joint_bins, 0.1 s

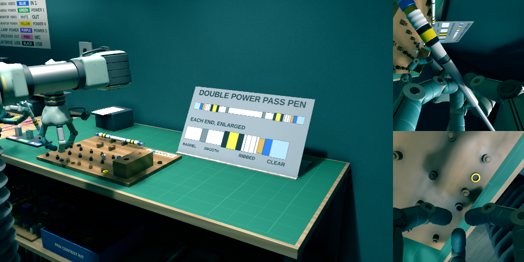R joints 92 20 -98 108 -121 98 60, 437 -35 47, 0 0 -100, -100 2 0, 19, tips 0 -18 133, 15 9 133, -15 9 133. L joints 76 70 -109 125 -103 -27 59, 458 145 151, 52 -86 1, 71 43 56, 5, tips 0 16 147, 5 -6 143, -6 -6 143. Torso joints 290. Base. Camera -281 -974 446, 82 50 -29, 52 -85 0

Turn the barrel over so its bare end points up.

128 128 128 128 128 128 128 34 128 128 128 128 128 128 128 128 128 127 128 128 129 132 127 157 0 128 128 128 128 128 128 128 128 128 128 128 128 128
